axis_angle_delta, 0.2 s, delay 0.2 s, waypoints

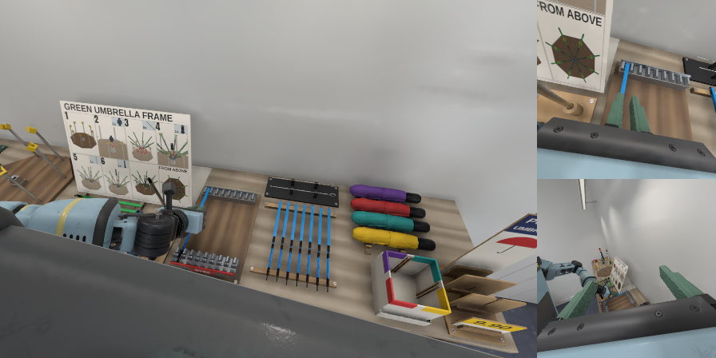R 434 -235 540, 31 95 -7, 95 -31 4, 110. L 426 313 66, 74 5 -67, 7 -100 0, 13. Base. Head 14 49. Camera 116 19 638, 63 16 -76, 25 -97 0

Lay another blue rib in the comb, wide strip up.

right position: 0.0 0.0 0.0; rotation: -0.32 0.18 -0.93 0.3
left position: 0.8 -9.2 1.1; rotation: -0.84 0.49 -0.25 0.7; gripper: 1.2
base: -0.1 0.1 0.0
head: -0.5 -1.0
